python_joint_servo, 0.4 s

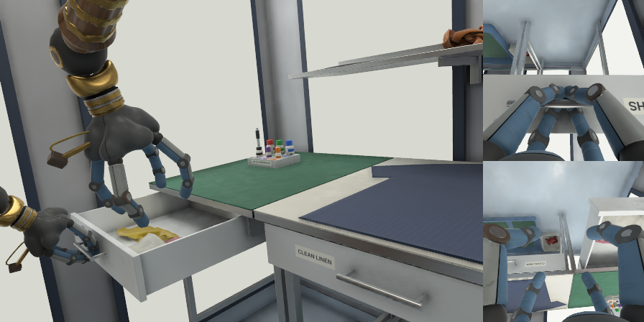R joints 63 73 -138 135 23 -69 49, 430 -192 920, 31 8 -95, 66 70 28, 109, tips 0 -64 179, 65 0 179, 0 64 179, -64 0 179. L joints -25 -37 0 104 -36 -30 5, 397 191 715, 71 0 -71, -50 70 -50, 2, tips 0 13 179, 9 2 178, 1 -8 178, -8 2 179. Torso joints 519. Base. Camera 164 -813 1083, 61 77 -17, 77 -63 -11
right.servo_j([1.092, 1.271, -2.402, 2.359, 0.398, -1.198, 0.856])
right.gripper.move(0.109)
right.move_thumb(0.000, -0.064, 0.179)
right.move_index(0.065, 0.000, 0.179)
right.move_middle(0.000, 0.064, 0.179)
right.move_ring(-0.064, 0.000, 0.179)
left.servo_j([-0.432, -0.646, 0.007, 1.816, -0.625, -0.520, 0.094])
left.gripper.move(0.002)
left.move_thumb(0.000, 0.013, 0.179)
left.move_index(0.009, 0.002, 0.178)
left.move_middle(0.001, -0.008, 0.178)
left.move_ring(-0.008, 0.002, 0.179)
torso.move(0.519)
base.move(0.000, 0.000, 0.000)

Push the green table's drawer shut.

right.servo_j([1.092, 1.270, -2.403, 2.357, 0.398, -1.197, 0.856])
right.move_ring(-0.065, 0.000, 0.179)
left.servo_j([-0.504, -0.563, 0.080, 1.792, -0.527, -0.566, 0.018])
left.gripper.move(0.000)
left.move_thumb(0.000, -0.010, 0.163)
left.move_index(-0.023, 0.000, 0.154)
left.move_middle(-0.001, 0.024, 0.154)
left.move_ring(0.026, 0.000, 0.154)
